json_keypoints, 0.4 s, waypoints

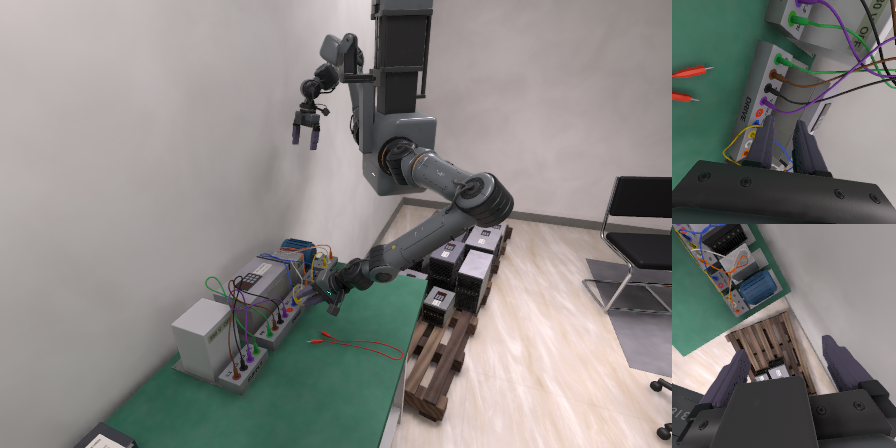R 313 -185 483, 18 5 -98, 61 -79 7, 94. L 382 378 158, 70 -41 -59, 59 -15 80, 25. Base. Camera 417 1217 817, -14 -88 -45, -99 17 -2
{"right": {"points": [291.4, -191.4, 600.5, 277.6, -140.3, 478.7, 347.5, -230.0, 486.5]}, "left": {"points": [298.4, 428.1, 228.9, 395.2, 375.0, 176.5, 368.5, 381.7, 140.3]}, "base": [0.0, 0.0, 0.000]}

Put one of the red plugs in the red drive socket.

{"right": {"points": [291.4, -191.5, 600.7, 277.6, -140.3, 478.8, 347.5, -230.0, 486.6]}, "left": {"points": [298.7, 431.2, 244.5, 387.8, 399.6, 167.2, 351.6, 382.4, 145.8]}}
